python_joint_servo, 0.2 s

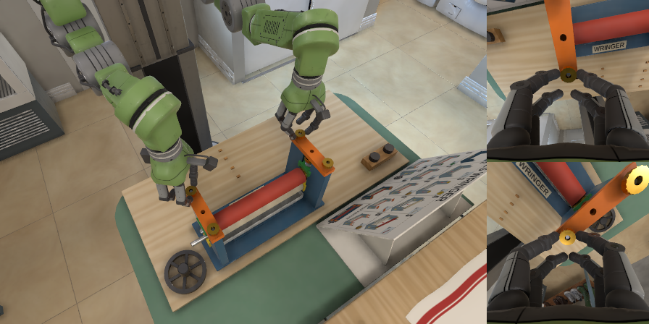R joints -6 -9 84 42 109 160 156, 514 -150 233, 0 0 -100, 76 -65 0, 23, tips 18 -20 146, 18 20 147, -18 8 143, -18 -8 143. L joints -4 -14 93 35 117 152 -159, 505 166 233, 0 0 -100, -17 -98 0, 23, tips 19 20 147, 18 -20 147, -18 -15 145, -18 13 145. Torso joints 826. Base. Camera 851 -181 800, -48 26 -83, 51 86 -3
right.servo_j([-0.108, -0.156, 1.464, 0.741, 1.908, 2.799, 2.715])
right.gripper.move(0.023)
right.move_thumb(0.018, -0.020, 0.146)
right.move_index(0.018, 0.020, 0.147)
right.move_middle(-0.018, 0.008, 0.143)
right.move_ring(-0.018, -0.008, 0.143)
left.servo_j([-0.074, -0.246, 1.629, 0.611, 2.037, 2.648, -2.776])
left.gripper.move(0.023)
left.move_thumb(0.019, 0.020, 0.147)
left.move_index(0.018, -0.020, 0.147)
left.move_middle(-0.018, -0.015, 0.145)
left.move_ring(-0.018, 0.013, 0.145)
torso.move(0.826)
base.move(0.000, 0.000, 0.000)

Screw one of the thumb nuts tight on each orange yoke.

right.servo_j([-0.102, -0.147, 1.503, 0.681, 1.941, 2.764, 2.546])
right.gripper.move(0.028)
right.move_thumb(0.018, -0.023, 0.146)
right.move_index(0.018, 0.023, 0.146)
right.move_middle(-0.018, 0.015, 0.144)
right.move_ring(-0.018, -0.014, 0.144)
left.servo_j([-0.082, -0.231, 1.613, 0.631, 1.990, 2.703, -2.621])
left.gripper.move(0.029)
left.move_thumb(0.019, 0.024, 0.147)
left.move_index(0.018, -0.024, 0.147)
left.move_middle(-0.018, -0.020, 0.146)
left.move_ring(-0.018, 0.019, 0.146)
